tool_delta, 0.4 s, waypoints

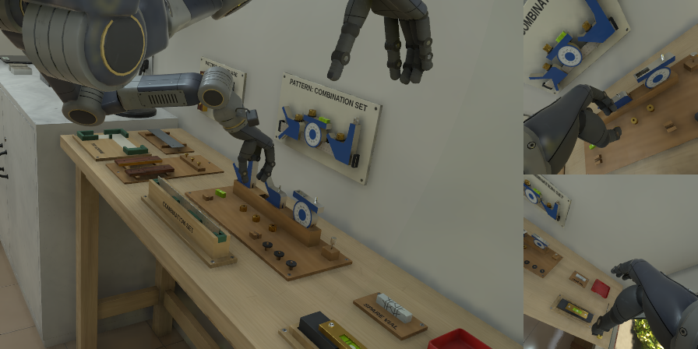R 151 93 680, 0 100 0, 83 0 56, 96, tips 15 -12 123, 21 106 124, 4 106 125, -13 107 122, -28 104 102. L 32 423 1132, 1 100 1, -81 1 -59, 30, tips 15 -24 124, 24 -69 126, 6 -69 125, -10 -40 65, -21 -39 59. Base. Camera 534, 4 34 94, 99 -12 0

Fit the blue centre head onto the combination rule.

R500500500 L510436505499500504501t500500500i500500500m500500500r500499500l500500500
